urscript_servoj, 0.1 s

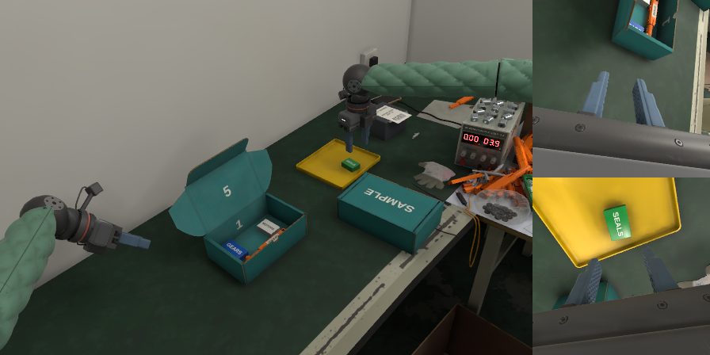R joints 85 59 -91 81 88 -84 28, 858 -532 854, 0 0 -100, -10 -100 0, 54. L joints 84 39 -91 73 132 -73 -53, 909 162 906, -19 -69 -70, -94 -8 34, 32. Torso joints 600. Base. Camera 158 338 1557, 65 -48 -59, -65 -76 -10
servoj([1.4808, 1.0285, -1.5948, 1.4184, 1.5369, -1.4609, 0.4895]) # right
rq_move(130) # right
servoj([1.4685, 0.6817, -1.5807, 1.2742, 2.3060, -1.2682, -0.9169]) # left
rq_move(181) # left
set_torso([0.600])
set_base([0.000, 0.000, 0.0000])

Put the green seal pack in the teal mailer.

servoj([1.4409, 0.9917, -1.5930, 1.3560, 1.5269, -1.4259, 0.4654]) # right
rq_move(139) # right
servoj([1.4682, 0.6812, -1.5808, 1.2730, 2.3062, -1.2687, -0.9174]) # left
set_base([0.000, 0.000, 0.0003])
